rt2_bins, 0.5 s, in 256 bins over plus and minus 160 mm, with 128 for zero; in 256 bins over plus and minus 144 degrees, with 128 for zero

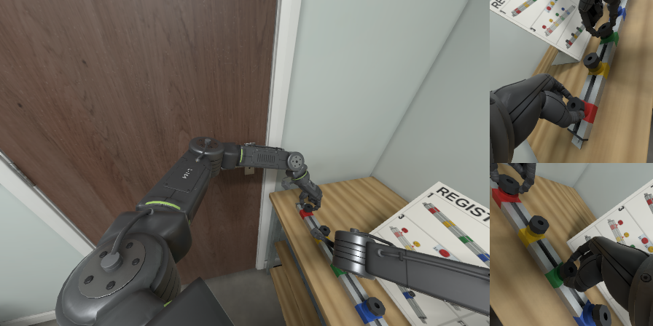R 472 22 52, 0 0 -100, 98 -22 0, 14, tips 5 21 104, 15 57 105, 5 38 52, -8 36 47, -18 35 43. L 580 191 53, 0 -1 -100, -34 94 -1, 14, tips 17 -22 104, 12 -59 105, 6 -38 52, -9 -36 47, -18 -35 43. Base. Camera 117 65 548, 57 59 -57, 71 -70 0

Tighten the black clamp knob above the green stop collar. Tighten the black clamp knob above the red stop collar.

0 128 128 128 128 128 113 253 130 129 127 129 129 128 128 128 128 128 128 128 128 128 128 128 128 128 128 128 102 255 127 128 128 128 128 127 128 128 128 128 128 128 128 128 128 128 128 128
